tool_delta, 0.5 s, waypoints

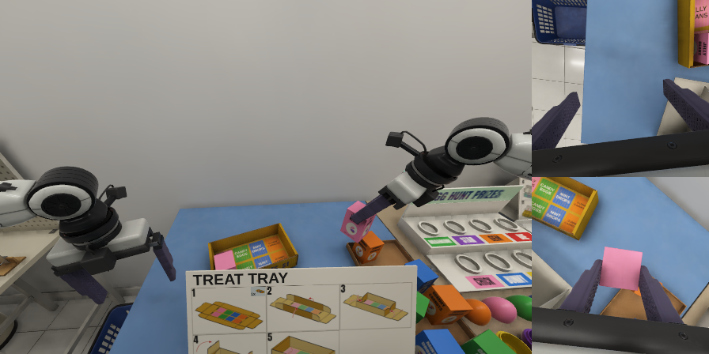R 262 337 347, -24 91 33, 80 -1 60, 54. L -286 415 203, 0 100 0, 94 0 34, 128. Base. Camera 1378, 0 54 84, 100 0 0

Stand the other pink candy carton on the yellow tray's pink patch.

R597365563527501442495 L500500500 B500500500
